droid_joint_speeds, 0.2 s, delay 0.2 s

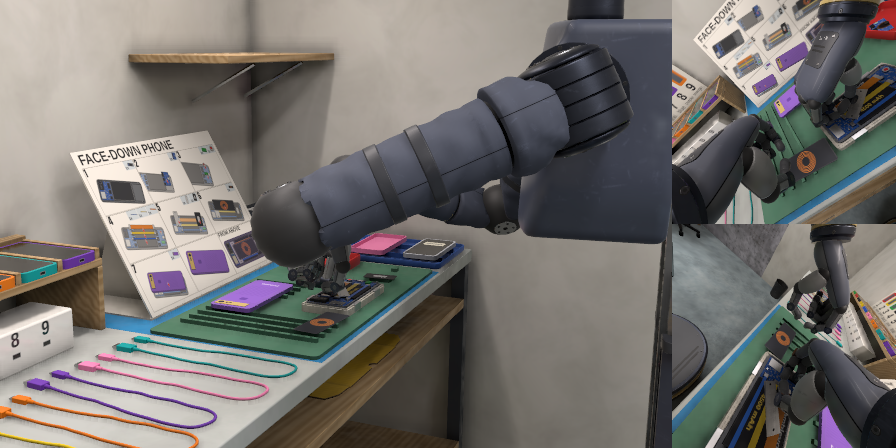R joints 24 37 -29 106 76 -80 -49, 447 -139 876, 0 7 -100, 8 99 7, 0, tips 18 37 106, 19 51 108, 6 43 74, -10 40 66, -22 39 60. L joints 65 21 -91 119 26 -89 85, 437 -27 913, 4 -1 -100, -98 22 -4, 4, tips 17 -33 106, 18 -61 108, 7 -43 74, -10 -40 66, -22 -39 59. Torso joints 730. Base. Camera 54 1215 1291, 27 -94 -20, -96 -27 0

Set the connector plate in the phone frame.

[-0.01, -0.01, -0.01, -0.03, -0.01, 0.02, -0.02, 1.00, 0.000, 0.005, 0.000, 0.000, 0.000, 0.000, 0.000, 0.000, 0.000, 0.000, 0.000, 0.000, 0.000, 0.000, 0.000, 0.00, 0.00, 0.00, 0.00, 0.00, 0.01, 0.00, 0.96, 0.000, 0.000, 0.000, 0.000, 0.000, 0.000, 0.000, 0.000, 0.000, 0.000, 0.000, 0.000, 0.000, 0.000, 0.000, 0.000, 0.000, 0.000, 0.00]
